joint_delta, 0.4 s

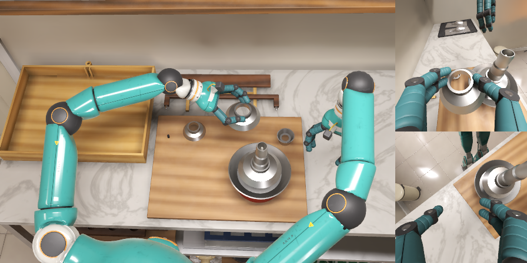R joints 143 71 -117 57 132 -115 -57, 504 -374 1119, -33 12 -94, 36 93 0, 67, tips 0 -43 145, 12 42 146, -12 41 146. L joints 127 48 -85 80 137 -38 48, 585 -122 1123, 17 -83 -53, -98 -11 -14, 41, tips 0 30 145, 12 -26 146, -12 -32 147. Torso joints 414. Base. Camera -143 -283 2282, 46 20 -86, 28 -96 -7

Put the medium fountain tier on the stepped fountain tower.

R501500500500500500500501t500500500i500500500m500500500 L563486521558507486556485t500497499i500499500m500504499
